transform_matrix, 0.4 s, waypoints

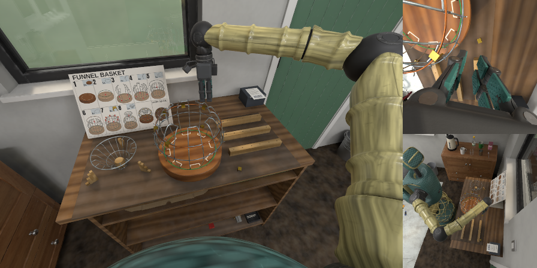R 767 -136 1057, -10 -5 -99, 96 -26 -9, 22. Base. Head -9 44. Camera 131 -14 1459, 71 -11 -70, -16 -99 0
matrix: 0.256 0.961 -0.103 0.767 0.964 -0.262 -0.048 -0.136 -0.073 -0.087 -0.994 1.057; gripper: 0.022
base: 0.000 0.000 0.000
head: -0.159 0.774

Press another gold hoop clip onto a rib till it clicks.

matrix: -0.191 0.973 -0.129 0.789 0.976 0.175 -0.129 -0.138 -0.103 -0.151 -0.983 0.966
